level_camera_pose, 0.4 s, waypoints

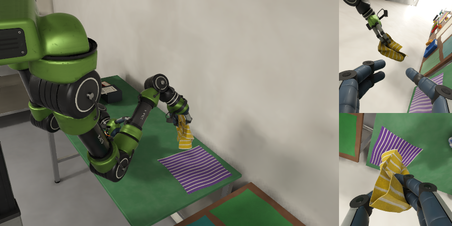R 114 713 1093, 24 91 34, -91 9 41, 0, tips 0 -7 145, 12 4 147, -12 4 148. L -104 838 1201, 85 -28 -44, 2 86 -51, 35, tips 0 27 145, 12 -26 146, -12 -26 146. Base. Camera 1071, 4 52 85, 100 -9 0
R528678523524591534409509541000t500500500i500500500m500500500 L474709550585472456502586449035t500500500i500500500m500500500 B500500500

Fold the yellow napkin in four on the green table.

R529676526532587538415509552000t500530481i500477487m500474485 L475714547593471478504568427036i500499500
